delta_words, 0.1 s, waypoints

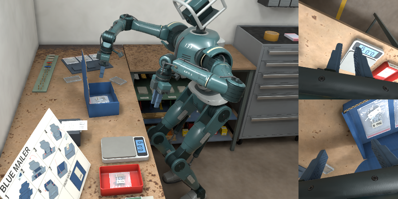R -220 775 1637, -20 98 -1, 8 1 -100, 88. L 74 741 1263, -19 98 -8, 38 0 -92, 24. Base. Camera 913, 3 50 87, 100 -6 0

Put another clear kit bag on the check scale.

R left 11 down 1 away 56 tipaway 1 cw 8 L right 0 tipaway 0 B500500500
